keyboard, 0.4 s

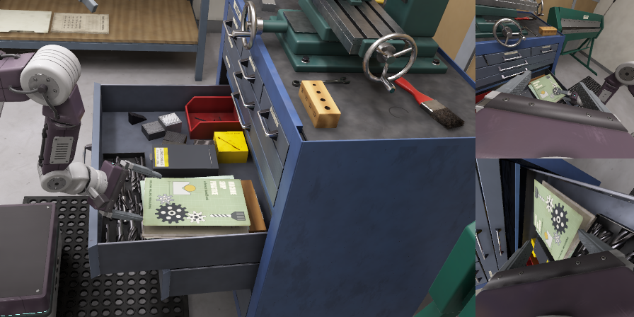R -118 924 906, 72 57 39, -31 77 -55, 110. L -240 511 1145, 73 45 -51, -56 -3 -83, 110. Camera 1078, 8 64 76, 99 -13 0

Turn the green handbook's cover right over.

R> a9 r32 w31 k9 q11 l6
